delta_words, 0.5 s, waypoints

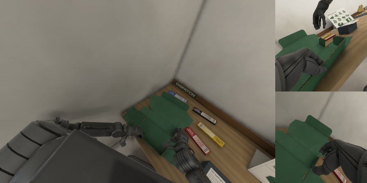R 224 601 160, -5 96 28, 57 -20 79, 46, tips 13 10 104, 18 69 106, 4 69 105, -10 69 102, -23 71 92. L 27 703 172, 34 92 -19, -90 26 -35, 0, tips 15 -34 104, 17 -46 107, 3 -42 104, -10 -37 101, -23 -39 91. Base. Head 24 49. Camera 758, 0 76 65, 100 0 0

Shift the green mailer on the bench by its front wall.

R right 1 near 1 tipaway 0 open 1t500499500i500500499r500500500l500501500 L right 8 down 2 near 10 tipnear 1 cw 2t500472485i498522490m500503499r501501500l500500500 B500500500
